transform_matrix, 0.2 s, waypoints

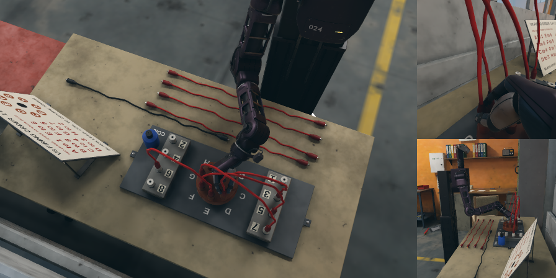R 539 -190 117, 67 18 -72, 30 -95 4, 4, tips 13 27 104, 14 50 106, 6 38 53, -8 36 47, -18 35 43. Base. Camera 854 -160 1178, -40 -10 -91, -22 98 -1
matrix: 0.681 0.295 0.670 0.539 0.237 -0.955 0.179 -0.190 0.692 0.037 -0.721 0.117; gripper: 0.004; thumb: 0.013 0.027 0.104; index: 0.014 0.050 0.106; middle: 0.006 0.038 0.053; ring: -0.008 0.036 0.047; little: -0.018 0.035 0.043
base: 0.000 0.000 0.000

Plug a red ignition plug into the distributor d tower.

matrix: 0.682 0.295 0.669 0.539 0.237 -0.955 0.180 -0.190 0.692 0.036 -0.721 0.113; gripper: 0.000; thumb: 0.018 0.060 0.087; index: 0.021 0.017 0.086; middle: 0.006 0.037 0.054; ring: -0.008 0.037 0.047
